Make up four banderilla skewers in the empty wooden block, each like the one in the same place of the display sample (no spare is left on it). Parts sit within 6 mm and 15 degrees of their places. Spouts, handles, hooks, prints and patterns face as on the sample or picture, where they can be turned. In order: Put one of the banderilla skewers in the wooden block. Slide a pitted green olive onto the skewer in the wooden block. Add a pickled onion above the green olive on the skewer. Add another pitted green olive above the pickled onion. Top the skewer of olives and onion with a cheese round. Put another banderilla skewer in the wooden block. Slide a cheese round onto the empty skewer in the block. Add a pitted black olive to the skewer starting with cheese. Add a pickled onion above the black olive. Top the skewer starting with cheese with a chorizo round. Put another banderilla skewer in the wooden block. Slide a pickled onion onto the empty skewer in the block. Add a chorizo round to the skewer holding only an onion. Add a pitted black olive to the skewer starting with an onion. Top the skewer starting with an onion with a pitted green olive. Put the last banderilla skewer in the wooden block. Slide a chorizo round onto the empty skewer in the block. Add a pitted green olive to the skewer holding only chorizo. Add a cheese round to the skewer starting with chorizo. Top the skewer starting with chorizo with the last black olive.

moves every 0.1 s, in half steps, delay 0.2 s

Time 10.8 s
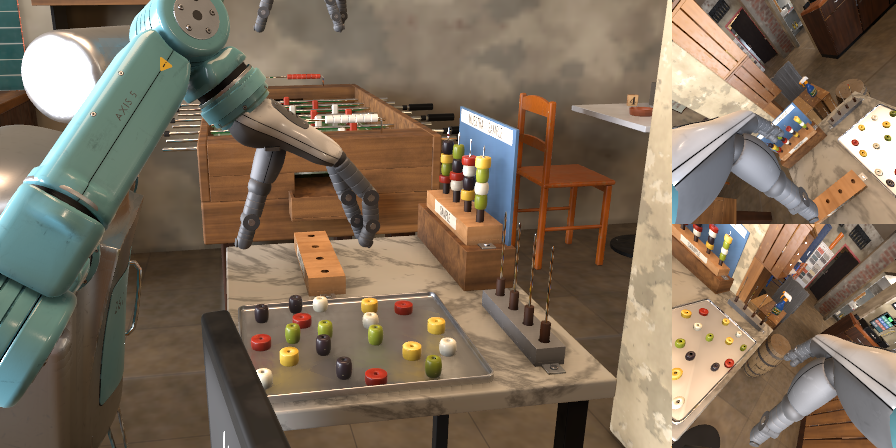C518 R493554408500600500599500515096t515488623i521606624m504606625e439554359 L487506511500600500401500485096t515512623i521394624m504394625e438507554

hold
B500497500
B498488499
B496476497
B495464496
B494454495
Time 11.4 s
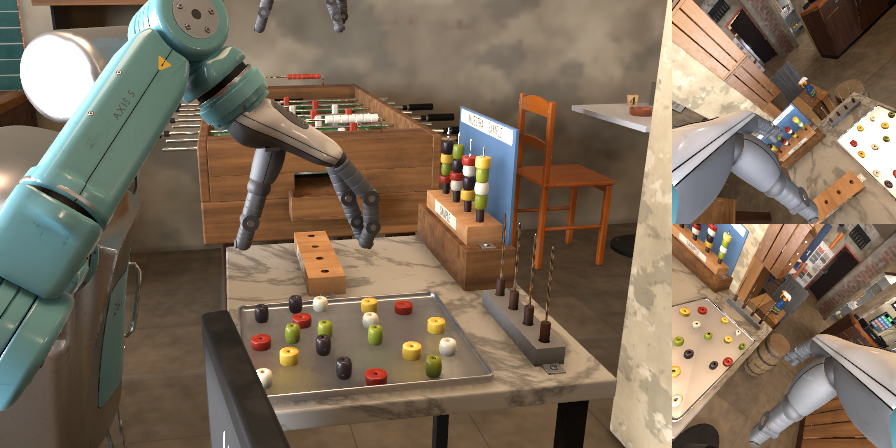C518 R492553403500600500599500515096t515488623i521606624m504606625e439553353 L487507506500600500401500485096t515512623i521394624m504394625e438507549

B492446494
B491440493
B490437493
B490436493
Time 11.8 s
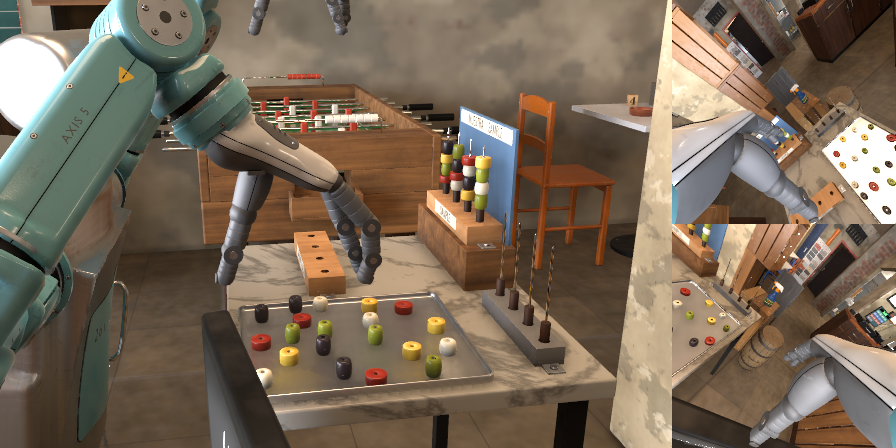C518 R491553377500600500599500513096t515488623i521606624m504606625e436554329 L488506480500600500401500487096t515512623i521394624m504394625e440507525

B491438493
B492442493
B493448494
B493456495
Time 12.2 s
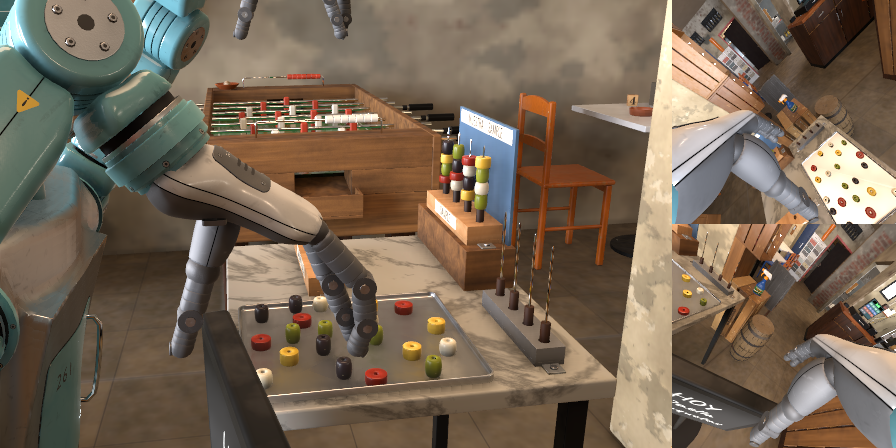C518 R489554344500600500599500511096t515488623i521606624m504606625e433554300 L488506447500600500401500489096t515512623i521394624m504394625e441507496

B495466497
B497477498
B499489499
hold
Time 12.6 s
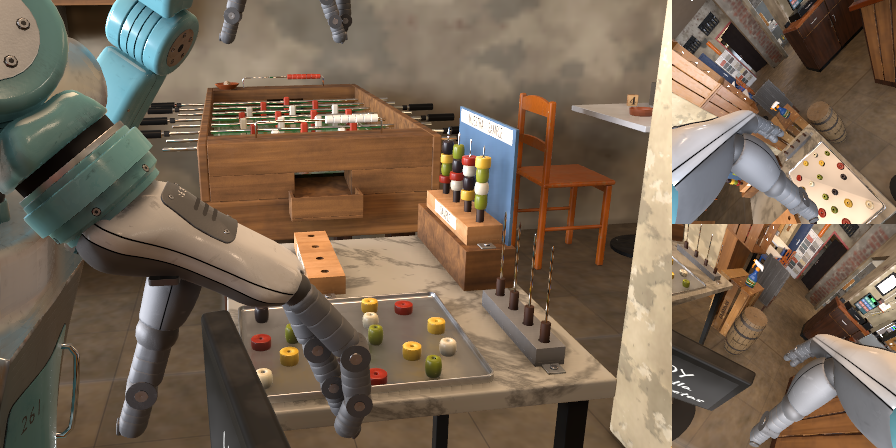C518 R487554329500600500600500510096t515488623i521606624m504606625e431554284 L487506432500600500400500490096t515512623i521394624m504394625e441507479

hold
hold
hold
hold
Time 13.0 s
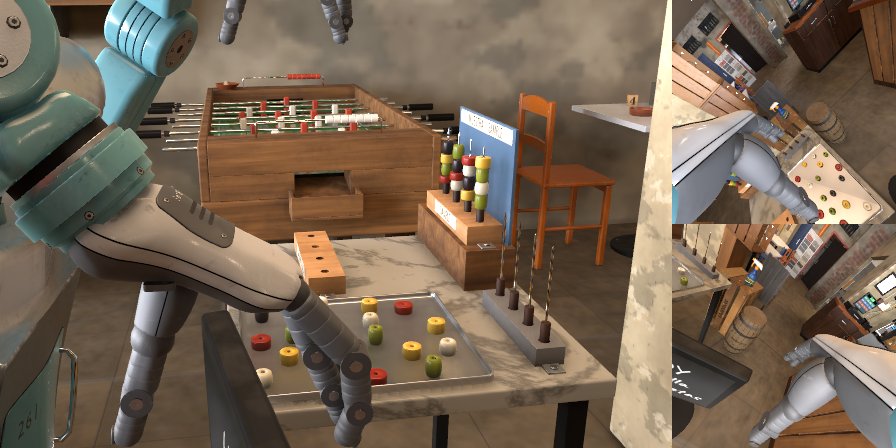C518 R487553329500600500600500510096t515488623i521606624m504606625e431554283 L487506433500600500400500490096t515512623i521394624m504394625e441507479

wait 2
Lm500503500
Li498500500m500520498
Li496500500m500547483
Li495500500m502555459
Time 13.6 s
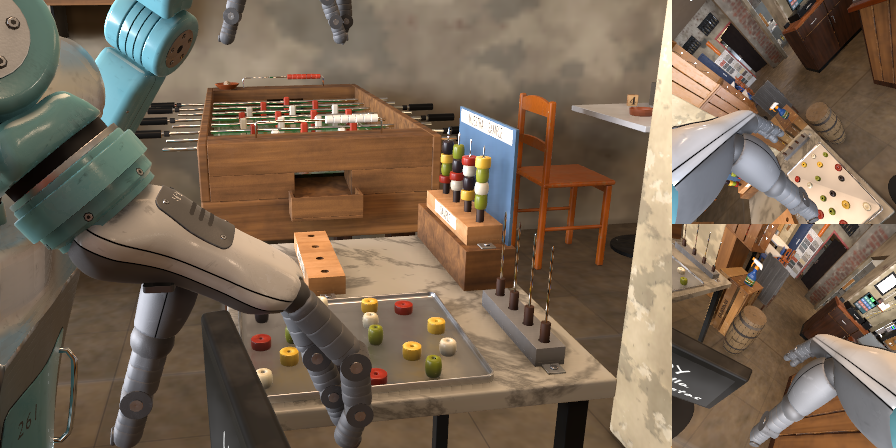C518 R487554329500600500600500510096t515488623i521606624m504606625e431554283 L487506432500600500400500490096t515512623i521394624m504396625e441507479

Lm502537455
Li498500500m502514469
hold
Lm500501496
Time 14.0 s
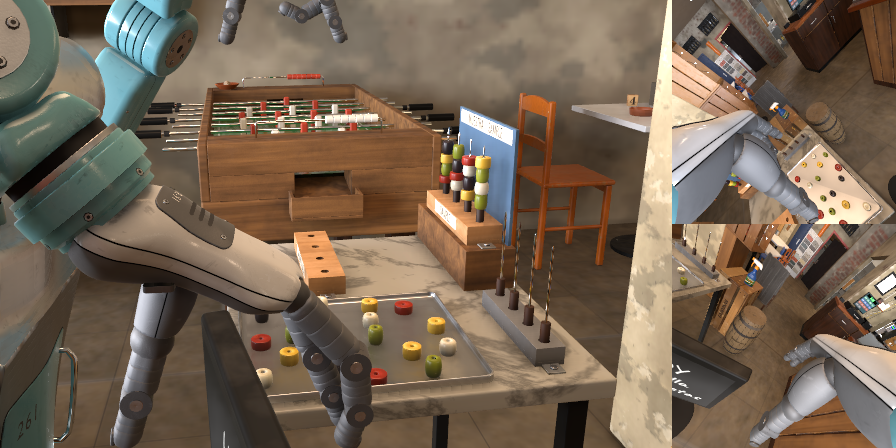C518 R487554329500600500600500510096t515488623i521606624m504606625e431554283 L487506432500600500400500490071t515512623i516396624m506456578e441507479

Lt500499500i500501500
L508512510496496499500t500494501i500507501m500500499
L520526523493490496500t500489501i500512501
L534546540489486496500t500485501i500515501
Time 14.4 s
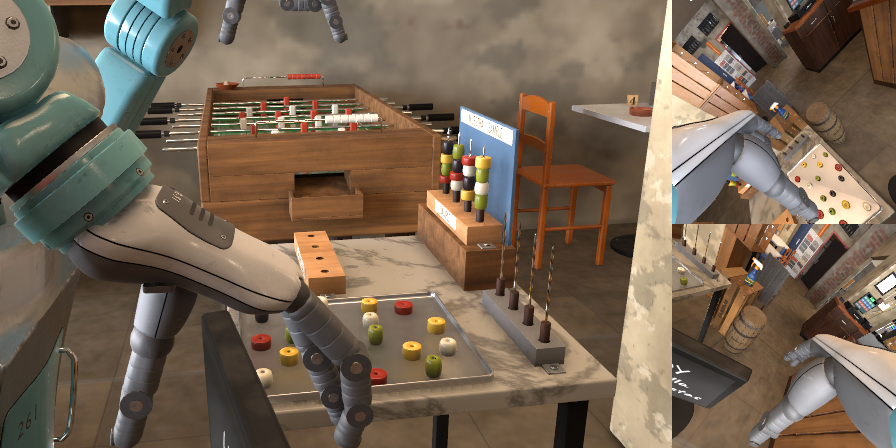C518 R487554329500600500600500510096t515488623i521606624m504606625e431554283 L487507432500600500400500490070t515511623i516396624m506457575e441508480

L546562551489484496500t500487500i500514500
L553572558488484498500t500488500i500513500
L557576561488484498500t500487500i500512500
L556576563489484496500t500487500i500512500e515550573
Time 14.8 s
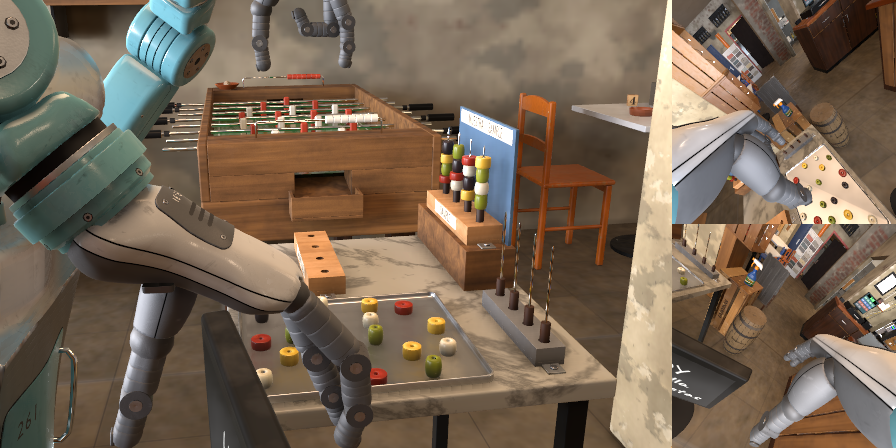C518 R487554329500600500600500510096t515488623i521606624m504606625e431554283 L495517441503600493402502480044t515495624i516415625m506457574e447515494

L556576563489484496500t500489500i500511500e510550568
L556576563489486496500t500491500i500505500e507552565
L557576561489486496500t500502500
L557576561491486496500t501492499i501511498m500500499
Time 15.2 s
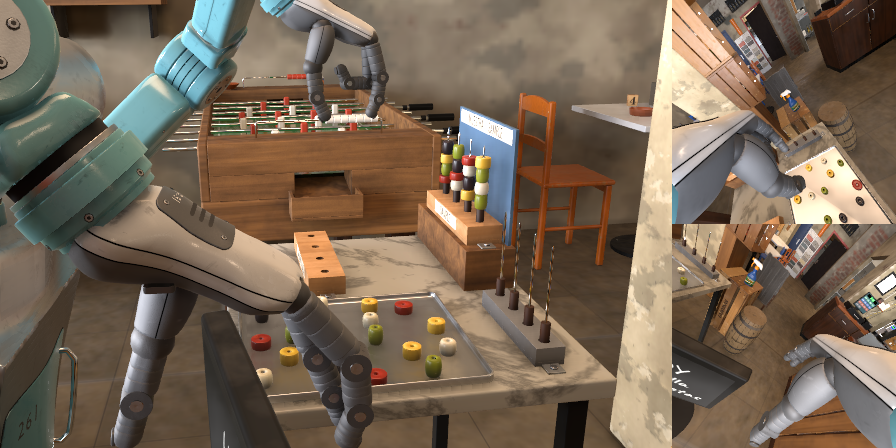C518 R487553329500600500600500510096t515488623i521606624m504606625e431554283 L507533453507599485405502469023t515480624i516429625m506457574e450526509

L557576561491484496500t500498500i500502500m500499500
L557576561489484496500t500492499i500506499m500500499
L554576563489484496500t499500500i499496501m500500501
L553576560489484496500
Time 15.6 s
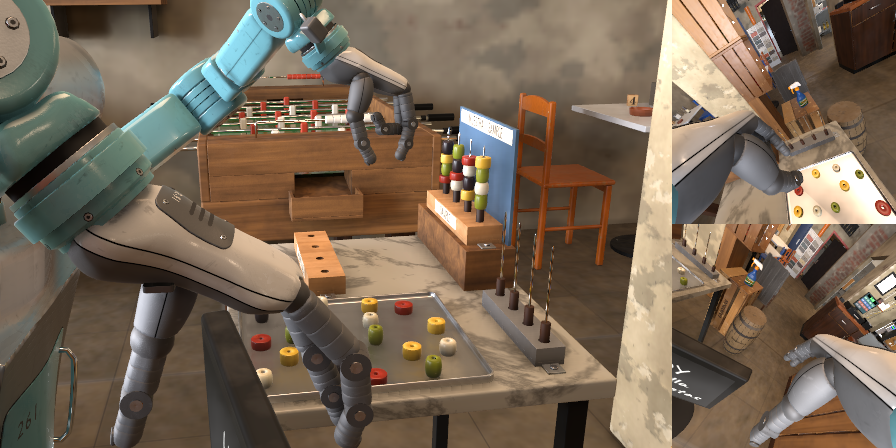C518 R487554329500600500600500510096t515488623i521606624m504606625e431554283 L520549465512597479409502459015t516476624i516434625m506456574e451538518

L553572558489486496500e494544529
L543560548489486496500
L531544535489484496500
L516524520493488496500
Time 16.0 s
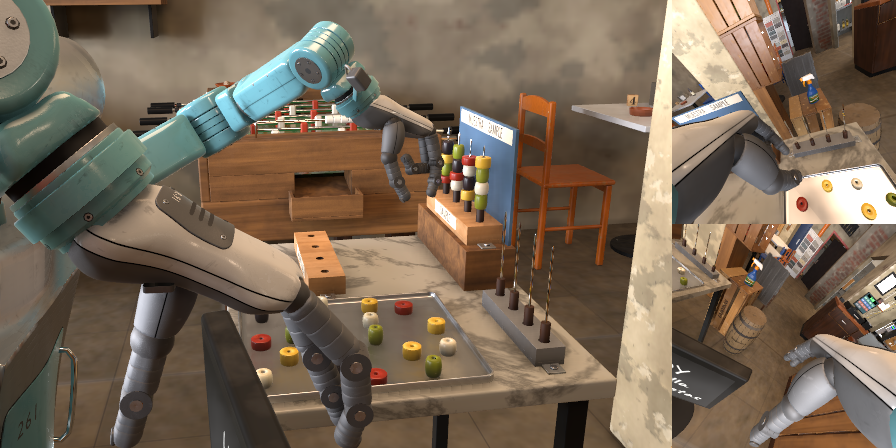C518 R487554329500600500600500510096t515488623i521606624m504606625e431554283 L531564477517594472414501449016t515475624i515431626m506456574e450547525

L507510508
hold
hold
L515514507
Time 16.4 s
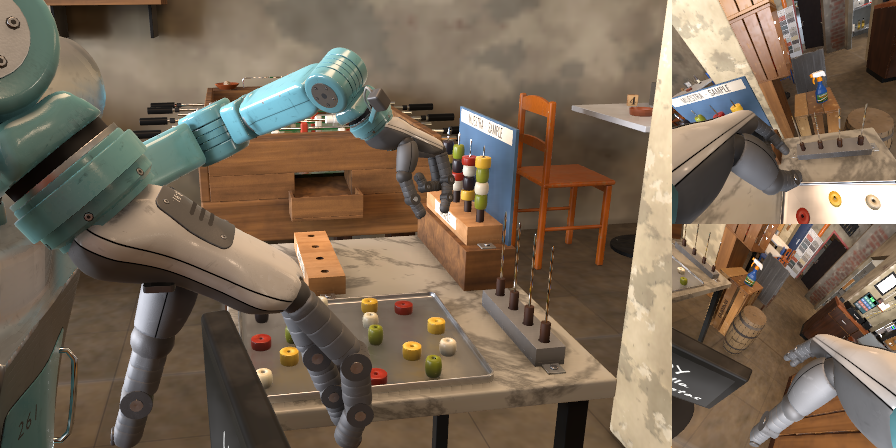C518 R487553329500600500600500510096t515488623i521606624m504606625e431554283 L534568481521593469417500444016t515475624i515431626m506456574e450550526

L533530517
L554550526
L565562532
L571570533
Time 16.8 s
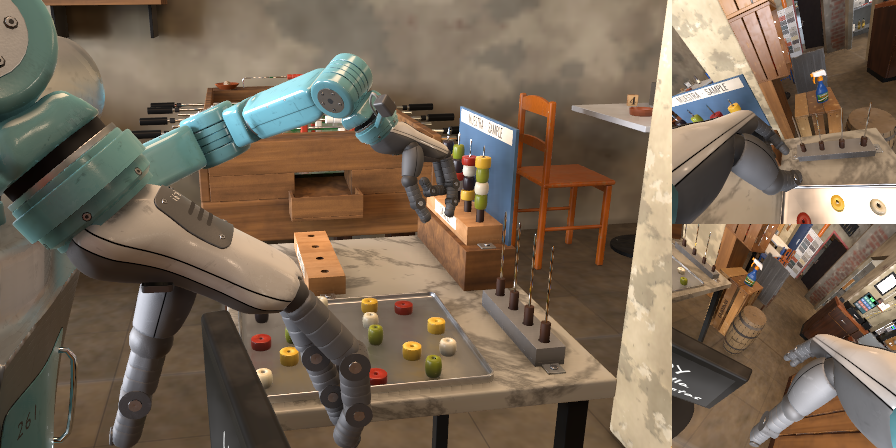C518 R487554329500600500600500510096t515488623i521606624m504606625e431554283 L539572483521593469417500444016t515475624i515431626m506456574e452552525

L571570531e525526477
L561562523e526524475
L546550514e521522478
L527534506
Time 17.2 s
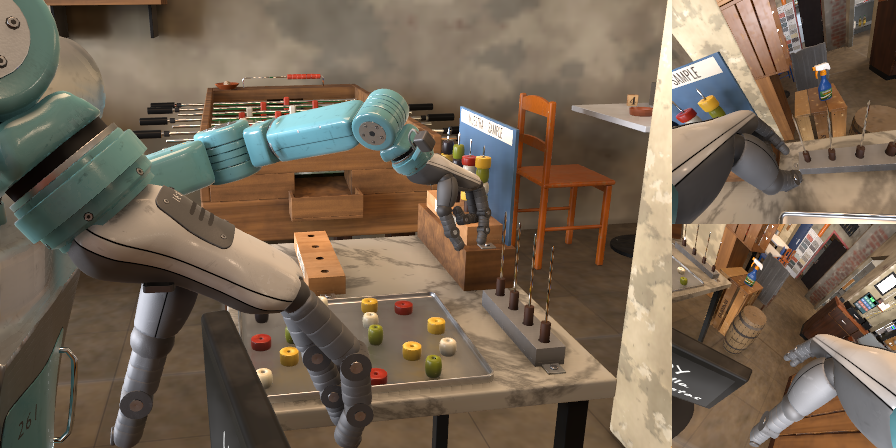C518 R487553329500600500600500510096t515488623i521606624m504606625e431553283 L553587489520593469417499444016t515475624i515431626m506456574e458558520

L514516501
hold
hold
hold
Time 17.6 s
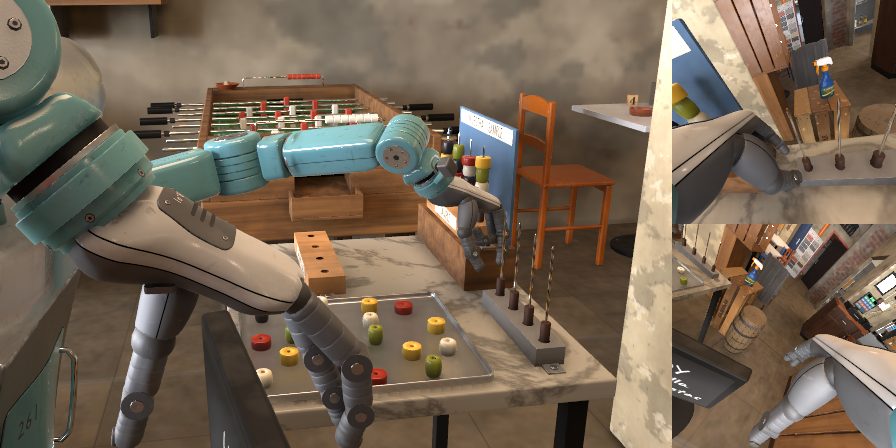C518 R487553329500600500600500510096t515488623i521606624m504606625e431553283 L558593490521593469417500444016t515475624i515431626m506456574e460561518

hold
L506506489i500501500
L514516481t501493499i501508498m500500499
L517524477t500498500i500503500m500500499
L514526483t500496499i500504499
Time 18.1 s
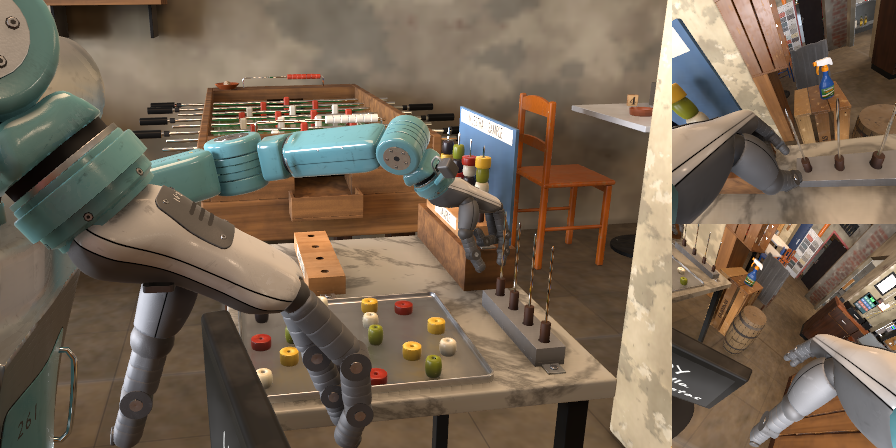C518 R487553329500600500600500510096t515488623i521606624m504606625e431553283 L559593489521593469417500444016t515475624i515432625m506456574e461561516

L506524489t501488497i501512497m500500498
L503516497t500500501i500501500m500500501
L500508500t500495499i500505499m500500499
Lt499506502i499492502m500500502
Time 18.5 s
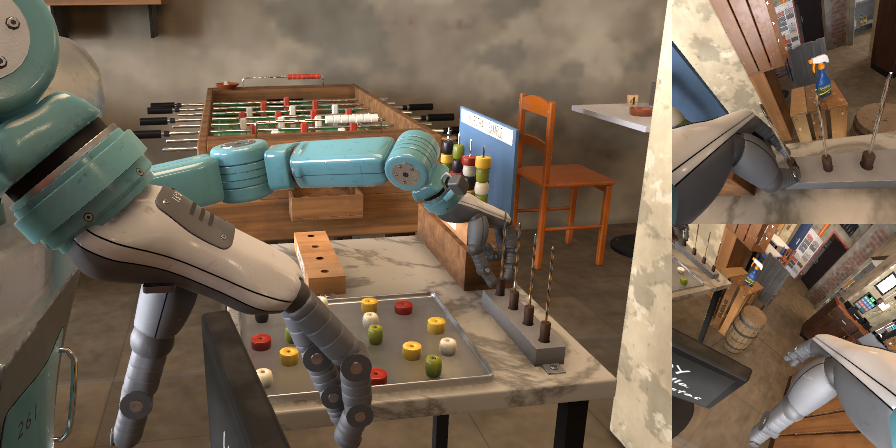C518 R487554329500600500600500510096t515488623i521606624m504606625e431554283 L561598486521593469417500444003t516467623i516442623m506457573e463563514

Li499493501m500500501
L500500500
Lt500502500i500498500
hold
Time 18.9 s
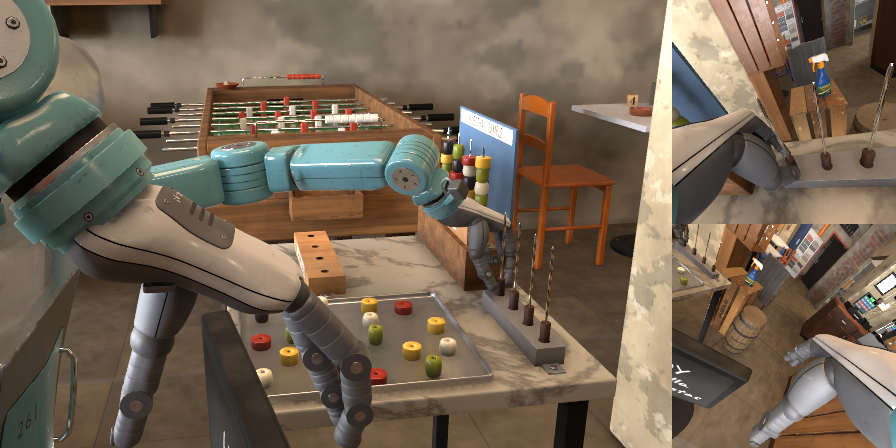C518 R487554329500600500600500510096t515488623i521606624m504606625e431554283 L561599486521593469417500444012t515472625i515434625m506457574e463564514

Lt500493500i500504501
Lt500494500i500504500
Lt500494500i500505500
Lt500495500i500506500
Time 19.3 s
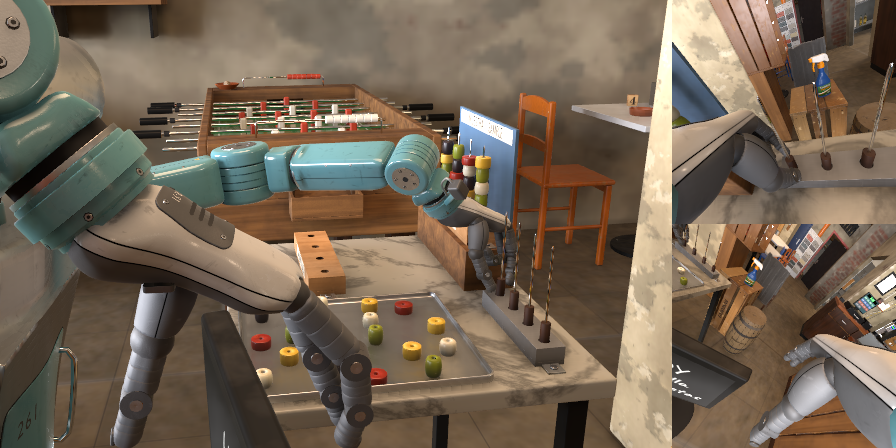C518 R487554329500600500600500510096t515488623i521606624m504606625e431554283 L561599486521593469417500444008t515469625i515436626m506457574e463564514

Lt500495500
Lt500497500i501504500
Lt501496498i501505498
Lt501492497i502509497m500500497
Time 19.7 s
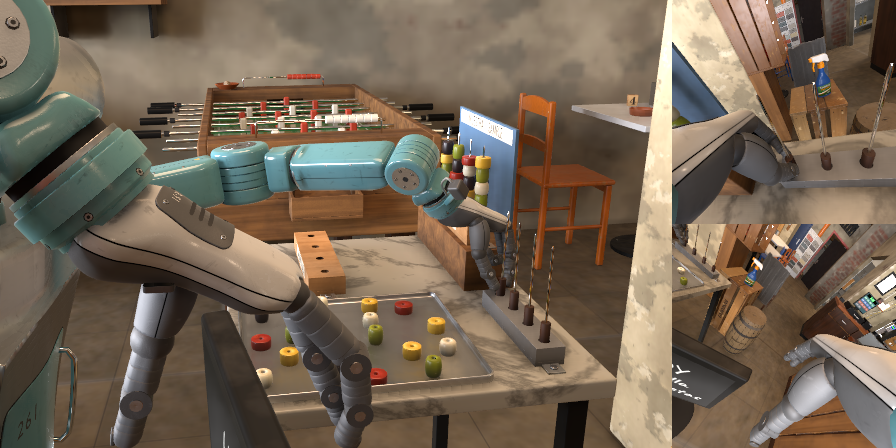C518 R487554329500600500600500510096t515488623i521606624m504606625e431554283 L561599486521593469417500444002t515465625i515440626m506457574e463564514

Lt501489496i502511496
Lm500500497
Lt501489496m500500497
Lt501489497m500500497
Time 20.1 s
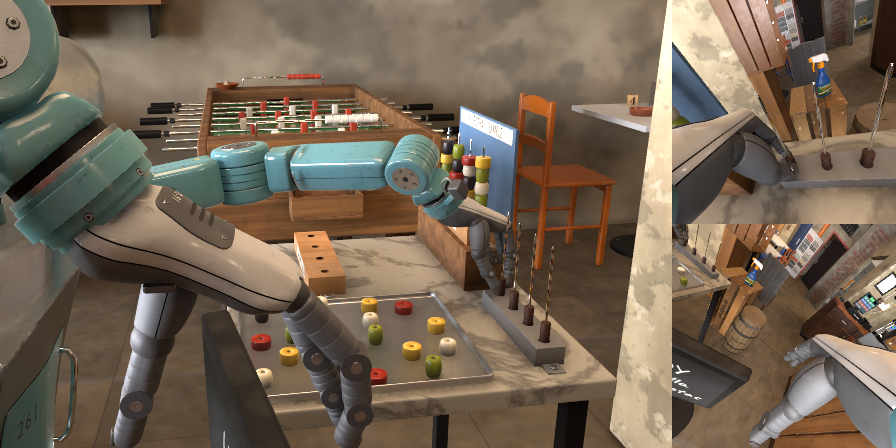C518 R487554329500600500600500510096t515488623i521606624m504606625e431554283 L562599486521593469417500444000t515464624i516441626m506456572e463564514

Lm500500497
hold
Lm500500497
L500496500
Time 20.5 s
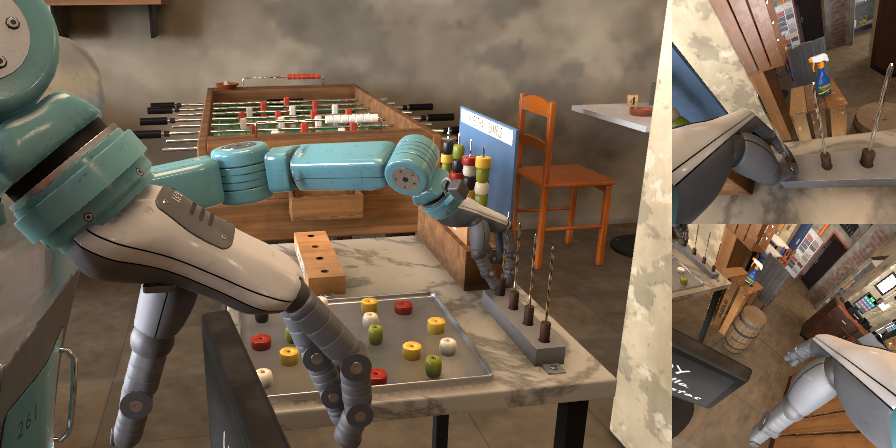C518 R487554329500600500600500510096t515488623i521606624m504606625e431554283 L561599486521593469417500444000t515464624i516441626m506456568e463564514

L500482500m500500497
L500466500
L500456498m500499498
L496454501
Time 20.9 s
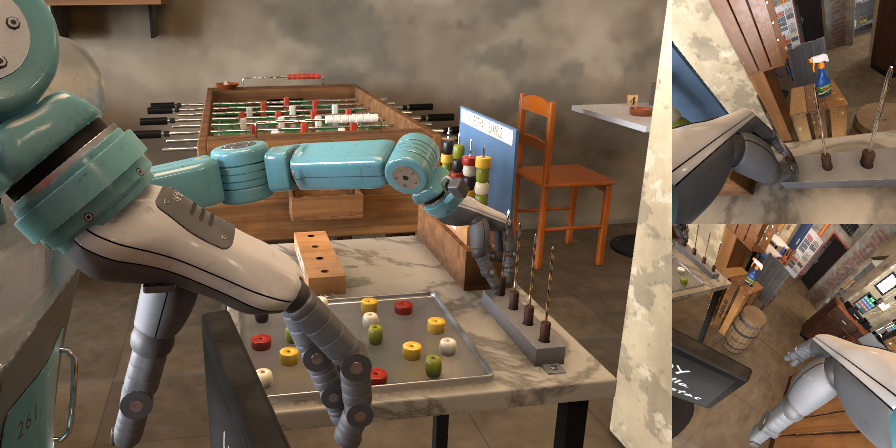C518 R487554329500600500600500510096t515488623i521606624m504606625e431554283 L562596486521593469417500444000t515464624i516441626m507456565e463562514

L473460511500504500500
L444466521500508500500e458484554
L420480530500510500500e439490575
L407490531500510500500
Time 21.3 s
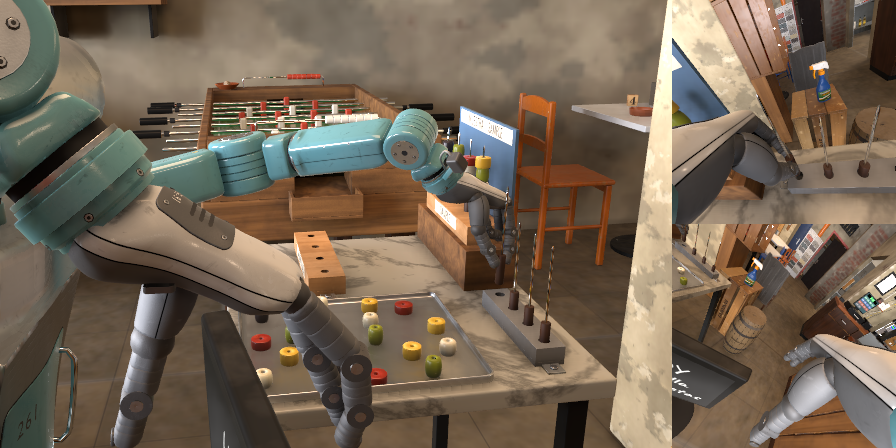C518 R487554329500600500600500510096t515488623i521606624m504606625e431553283 L558588487520593469416500445001t515464624i516441626m507455564e459559518

L401500534500512500500
L401502534500514502500
L398502536500512502500
L401502534500512502500
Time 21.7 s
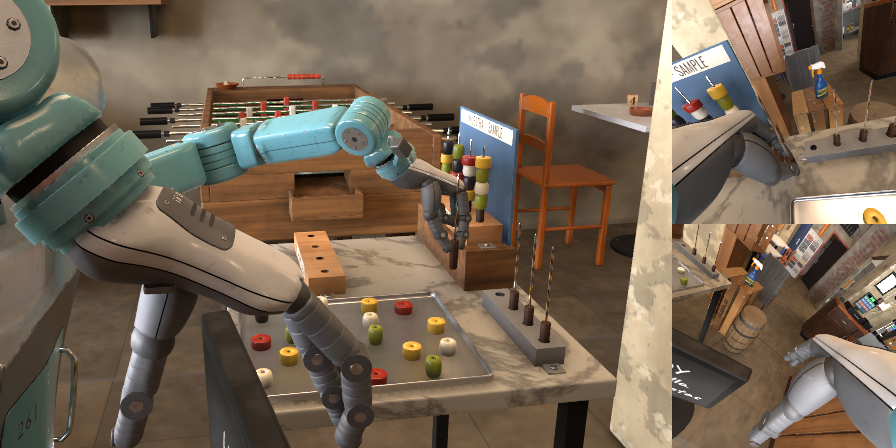C518 R487554329500600500600500510096t515488623i521606624m504606625e431554283 L539586494519593468412501452001t515464624i516441626m507455564e443560534

L401502534500512502500
L401504534500514502500
L400504536500514502500
L403506535500512502500t502489496m500500499
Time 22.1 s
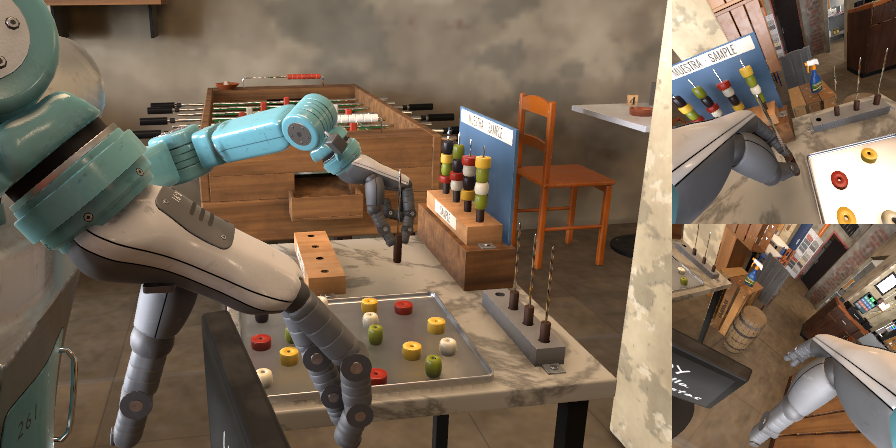C518 R487554329500600500600500510096t515488623i521606624m504606625e431554283 L518586501516593466409501459001t515464624i516441626m507455564e425564545

L418512528500508502500
L438516522500506502500
L465514513
L485510505
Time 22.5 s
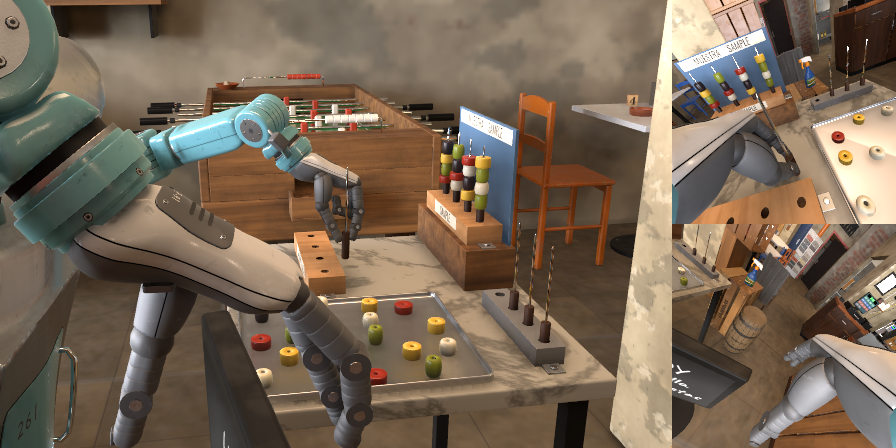C518 R487553329500600500600500510096t515488623i521606624m504606625e431554283 L500588508513593465406501466001t516464624i516441626m507455563e407567549

hold
hold
hold
L493506494498500498500
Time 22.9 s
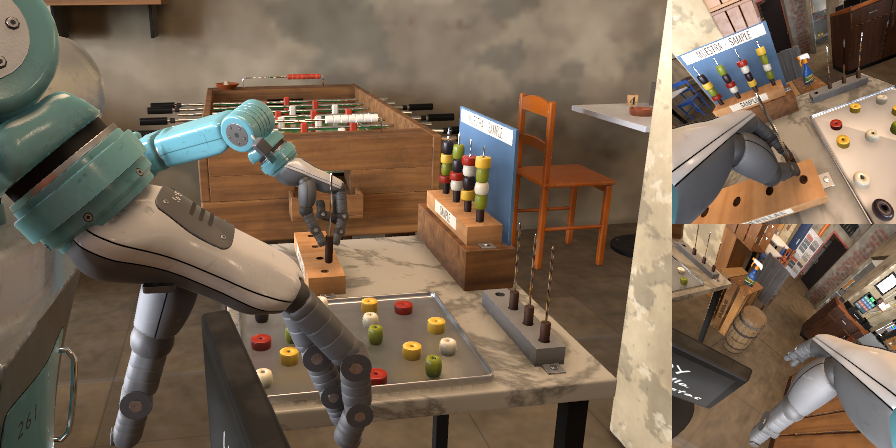C518 R487554329500600500600500510096t515488623i521606624m504606625e431554283 L497590509512593465406500467001t516464624i516441626m507455563e405567549

L486512487499500496500
L488516489501500496500
L495516495
L498522500
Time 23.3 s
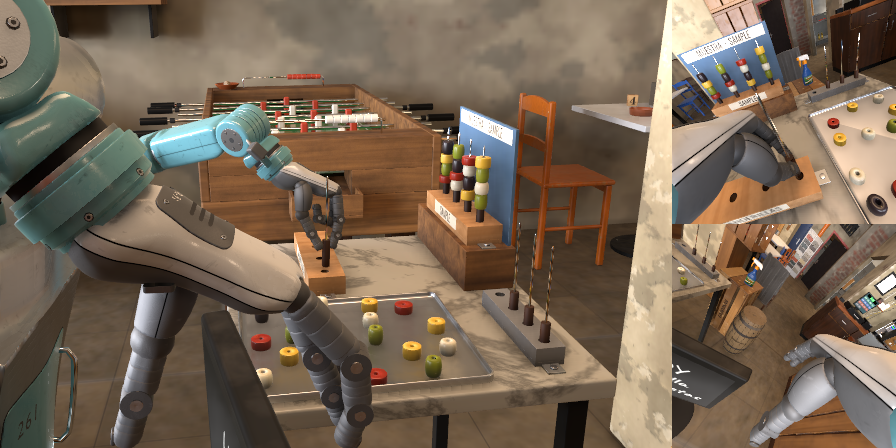C518 R487553329500600500600500510096t515488623i521606624m504606625e431554283 L495592507514593465406502467001t516464624i516441626m507455563e402568549

L500526500
L500528500
L500528500
L500518500
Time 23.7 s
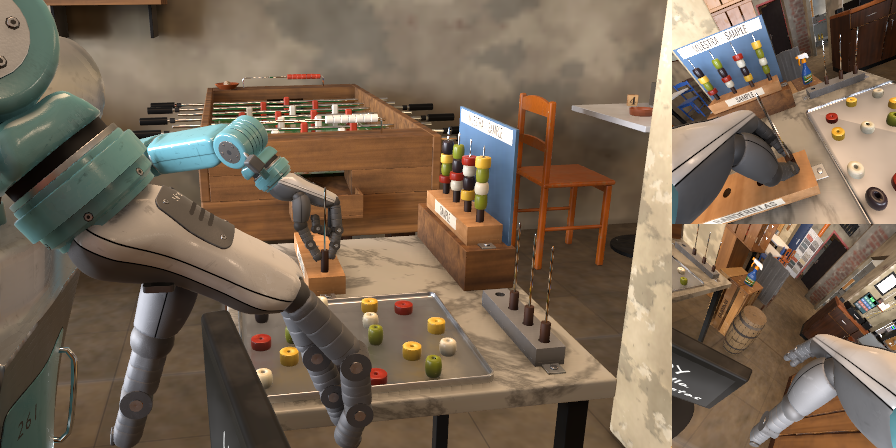C518 R487554329500600500600500510096t515488623i521606624m504606625e431554283 L495597507514593465406502467001t516464624i516441626m507455563e401568550

hold
hold
L500500500t502492498i501508497
L500498500t500497499i500503499
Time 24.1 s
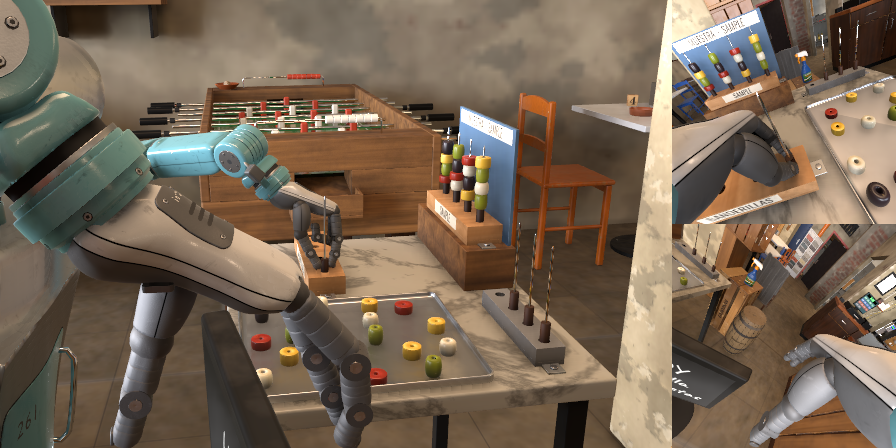C518 R487553329500600500600500510096t515488623i521606624m504606625e431554283 L495599507514593465406502467001t516464624i516441626m507455563e400569550

Lt500501500i500499500
Lt500501500i500499500
L500496500t500502500i500498500
L500490500t500502500i500498500
L500474500t500505500i500495500m500500502
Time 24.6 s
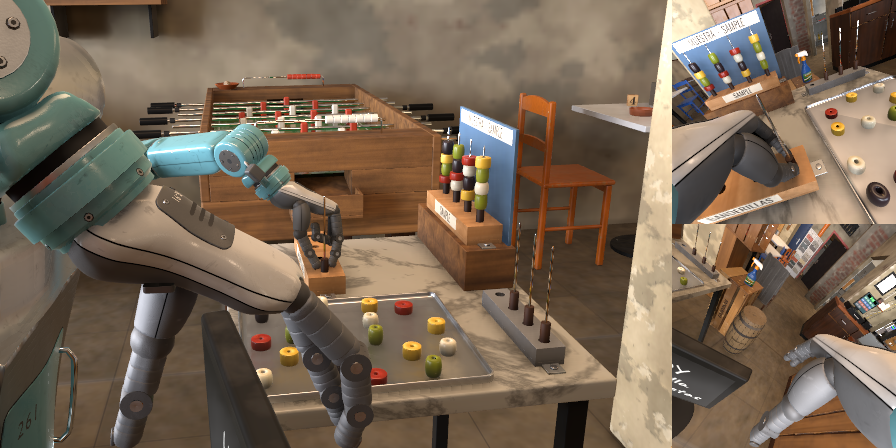C518 R487554329500600500600500510096t515488623i521606624m504606625e431554283 L495599507514593465406502467004t516466624i516439626m507455563e400569550

L500454500t500510500i499490500
L502428498t500512500i499488500m500501507
L503408495i499492500m500502508
Re500502500 L508402479t500505500m500501507e546470493
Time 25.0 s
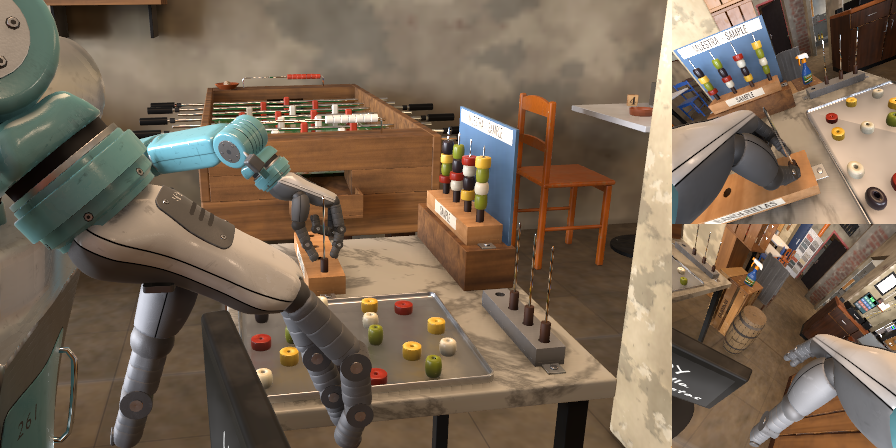C518 R487553329500600500600500510096t515488623i521606624m504606625e431554283 L495589507514593465406502467018t516475624i516429626m507456566e403567549

L514412462m500500504
L526452436500500502500m500499502
L534498415m500500502
L538534408
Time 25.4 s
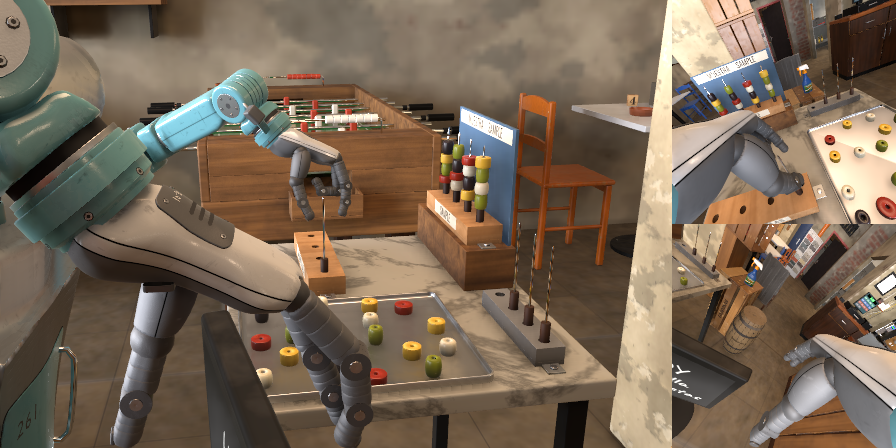C518 R487553329500600500600500510096t515488623i521606624m504606625e431554283 L497573502514593465406502467024t515480624i515426626m507457573e414561547

L536550409e569492476
L533558413500500500500e565496475
L532560415e568498469
L532562417
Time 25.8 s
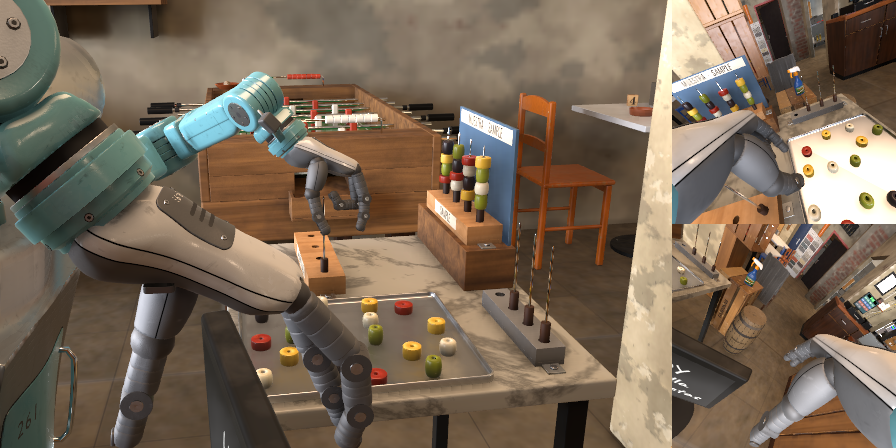C518 R487554329500600500600500510096t515488623i521606624m504606625e431554283 L504580483513593465406501467024t515480624i515426626m507457574e429559542

L531562421500500502500
L526558434
L518550453
L510532473
